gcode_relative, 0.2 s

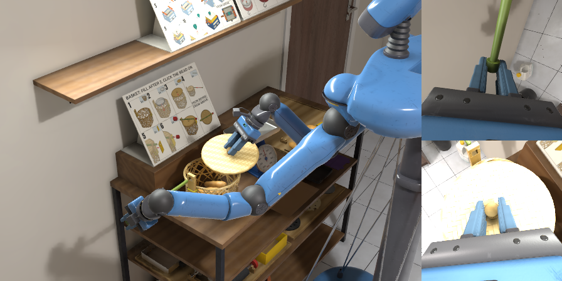R 467 282 1060, 38 52 -77, 90 -41 16, 24. L 510 751 994, 70 1 -72, -72 -1 -70, 20. Base. Camera -560 1600 2140, 55 -65 -53, -76 -65 0

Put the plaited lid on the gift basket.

T1 G91 G1 X-6.0 Y26.1 Z-22.1 A3.1 B2.5 C1.5 S14.3
T2 G91 G1 X0.0 Y0.0 Z0.0 A0.0 B0.0 C0.0 S10.3
